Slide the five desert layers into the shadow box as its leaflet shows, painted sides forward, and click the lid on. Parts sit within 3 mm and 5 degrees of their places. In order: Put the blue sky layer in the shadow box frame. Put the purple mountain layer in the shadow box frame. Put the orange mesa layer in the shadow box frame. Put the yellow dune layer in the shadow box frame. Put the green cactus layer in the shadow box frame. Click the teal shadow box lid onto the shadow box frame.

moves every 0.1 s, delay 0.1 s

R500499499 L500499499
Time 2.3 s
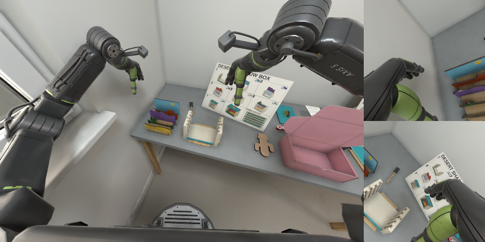C548 R542560338500600500504500600096t515488623i521606624m504606625r487607622l472604602e609537288 L448575376501600500497500400096t515512623i521394624m504394625r487393622l472396602e400564302 E502548

Lm500502500
Li498500500m500519499r500511501l500502501
Li496500500m500544485r500542494l502524507
Li495500500m502556462r502564467l506554496
Lm502542456r503552448l507562468
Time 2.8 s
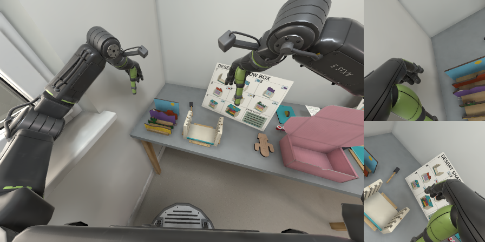C548 R542560339500600500504500600096t515488623i521606624m504606625r487607622l472604602e609537288 L448575376501600500498500400087t515512623i518395624m504426618r487421620l473410608e400564302 E502548

Li498500500m502519468r502525456l504539454
Ll502512462
Lm500501493
Lt503500500i501499500m500500495r500500495l501500495
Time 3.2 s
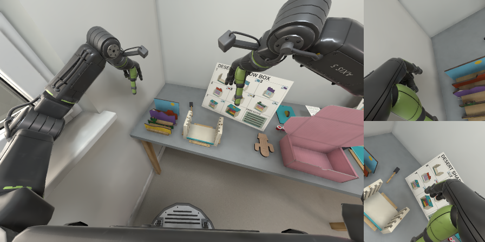C548 R542560339500600500503500600096t515488623i521606624m504606625r487607622l472604602e609537289 L448575376501600500498500400072t515512623i516395624m506456579r490460571l478461563e400564302 E502548

Lt505487502i506500501
Lt504477503i506510503
Lt502461502
Lt500463499i501512502
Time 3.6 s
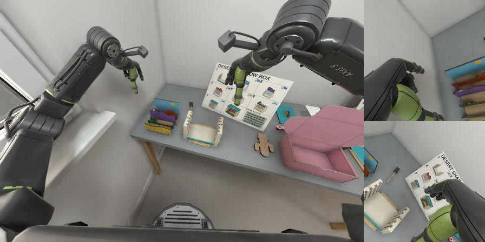C548 R542560339500600500503500600096t515488623i521606624m504606625r487607622l472604602e609537289 L448575376501600500498500400053t519496626i521400626m506456574r490460567l479461560e400564302 E502548

Lt501469497i500510501
Lt502477496i500509501
Li500508500
Li500507499
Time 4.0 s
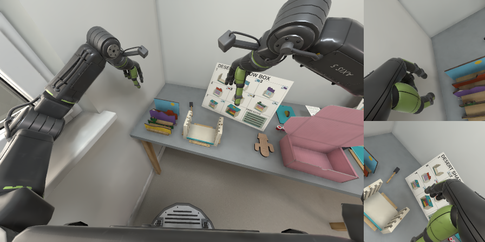C548 R542560339500600500503500600096t515488623i521606624m504606625r487607622l472604602e609537289 L448575376501600500498500400009t521458623i521412627m506456574r490460567l479461560e400564302 E502548

Li500505499
Li500505499
Li500506499
hold
hold
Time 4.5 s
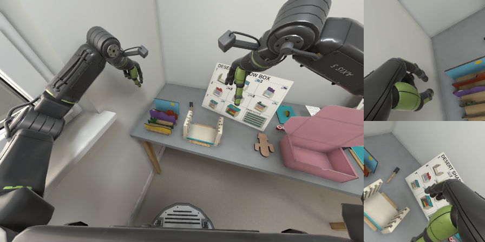C548 R542560339500600500503500600096t515488623i521606624m504606625r487607622l472604602e609537289 L448575376501600500498500400000t521454622i521422626m506456574r490460567l479461560e400564302 E502548

hold
L500498498
hold
L500498498
L500498498
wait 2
B500499500
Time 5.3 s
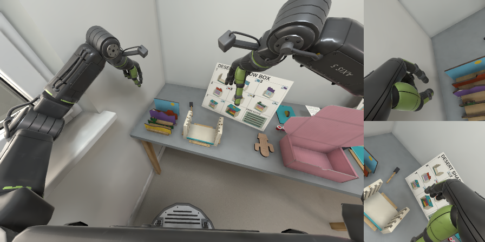C548 R542560339500600500504500600096t515488623i521606624m504606625r487607622l472604602e609537289 L448575376501600500498500400000t521454622i521424626m506456574r490460567l479461560e400564302 E502548

B499493503
B498482509
B497470515
B497460520
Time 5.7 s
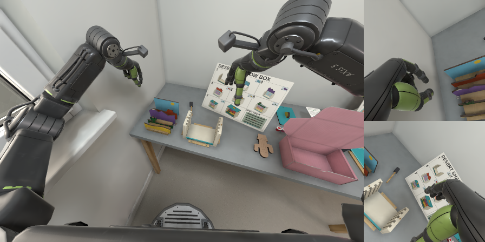C548 R542560338500600500503500600096t515488623i521606624m504606625r487607622l472604602e610537288 L448575375501600500498500400000t521454622i521424626m506456574r490460567l479461560e401563302 E502548

B496451524
B496445527
B496441529
B496441529
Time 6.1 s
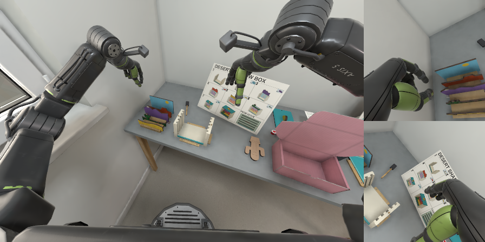C548 R542560339499600500504500600096t515488623i521606624m504606625r487607622l472604602e607538288 L448575376500600500497500400000t521454622i521424626m506456574r490460567l479461560e398563304 E502548

B495442528
B496447526
B496453523
B497462519
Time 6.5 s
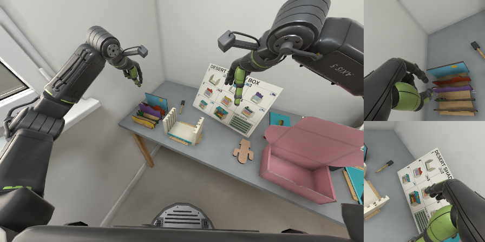C548 R542560339499600500503500600096t515488623i521606624m504606625r487607622l472604602e606537288 L447575376500600500498500400000t521454622i521424626m506456574r490460567l479461560e397564303 E501548

B498472514
B499484508
hold
hold
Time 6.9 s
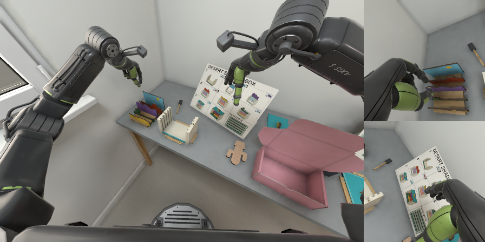C548 R541560339499600500503501600096t515488623i521606624m504606625r487607622l472604602e607537289 L447575376500600500498500400000t521454622i521424626m506456574r490460567l479461560e398564302 E501548

hold
hold
hold
hold
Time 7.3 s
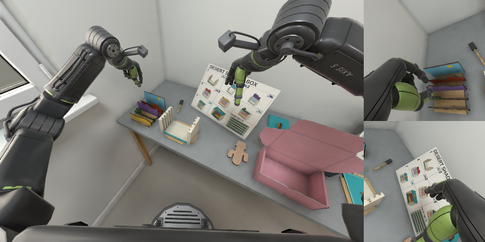C548 R542560338500600500504500600096t515488623i521606624m504606625r487607622l472604602e610537288 L448575376501600500498500400000t521454622i521424626m506456574r490460567l479461560e401564302 E502548

hold
hold
hold
L499507510503504500500
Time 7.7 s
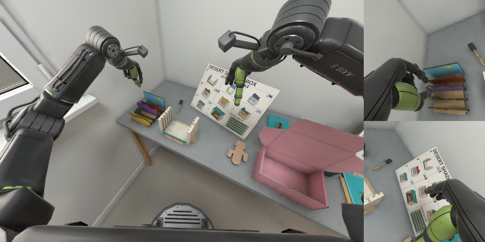C548 R542560339500600500504500600096t515488623i521606624m504606625r487607622l472604602e609537288 L448575376501600500498500400000t521454622i521424626m506456574r490460567l479461560e400564302 E502548

L500516521507509501500
L501524529509512502500
L500527534511514502500
L500528536511515501500
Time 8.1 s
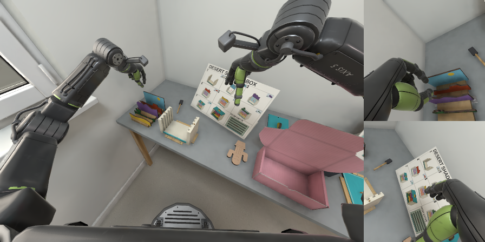C548 R542560339500600500504500600096t515488623i521606624m504606625r487607622l472604602e609537289 L448583386500600509484509402000t521454622i521424626m506456574r490460567l479461560e401567302 E502548

L500528536512515501500
L500530536512515502500
L499533535512514502500
L500536531510512501500
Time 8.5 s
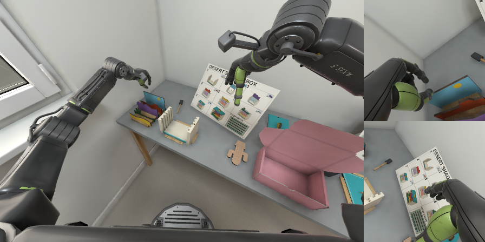C548 R542560338500600500503500600096t515488623i521606624m504606625r487607622l472604602e609537288 L448595403501597525462524410000t521454622i521424626m506456574r490460567l479461560e405573302 E502548

L500538524508510501500
L500535514506506501500
L500528506504503500500
L500514501
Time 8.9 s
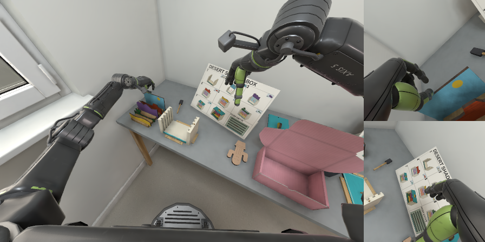C548 R542560338500600500504500600096t515488623i521606624m504606625r487607622l472604602e609537288 L448611412504594534452531418000t521454622i521424626m506456574r490460567l479461560e412579304 E502548

hold
hold
hold
L500507499
L501514498
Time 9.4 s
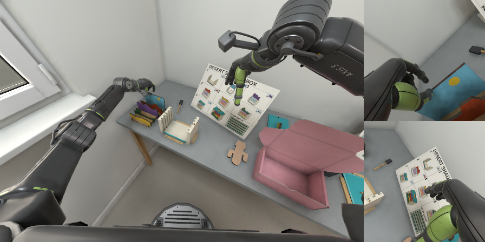C548 R542560338500600500504500600096t515488623i521606624m504606625r487607622l472604602e609537288 L448613413504594535451533419000t521454622i521424626m506456574r490460567l479461560e413580304 E502548

L502516498
L501514498
L500513497
L500511497
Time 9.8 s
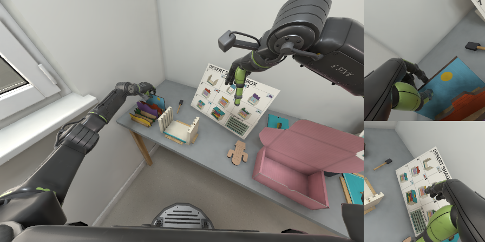C548 R542560338500600500504500600096t515488623i521606624m504606625r487607622l472604602e609537288 L448620413504594535451532419000t521454622i521424626m506456574r490460567l479461560e415583303 E502548

L500506498
hold
hold
hold
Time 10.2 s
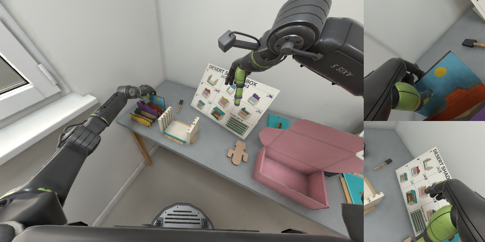C548 R542560338500600500503500600096t515488623i521606624m504606625r487607622l472604602e609537288 L448624412504594535451533419000t521454622i521424626m506456574r490460567l479461560e416585303 E502548

Lt501488493i500504500
hold
Lt501489494
Li500504500
Lt501495497i500503500
